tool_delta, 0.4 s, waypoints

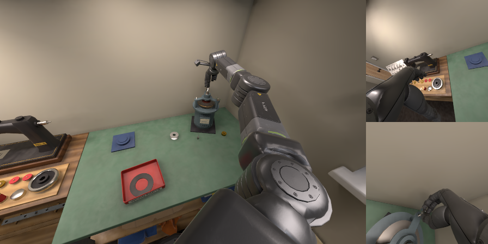R 166 373 802, 0 100 0, 5 0 100, 5, tips 15 38 124, 24 60 125, 6 55 125, -10 43 56, -22 42 51. L -478 234 196, 0 100 0, 69 0 -72, 96, tips 15 12 123, 21 -106 124, 4 -106 125, -13 -107 122, -28 -104 102. Base. Head -44 40. Camera 653, 0 65 76, 100 -1 0

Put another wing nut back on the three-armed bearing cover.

R499497503496501500495t502511496i499493498m500496498r500500500l501499501 L500500500 B500500500
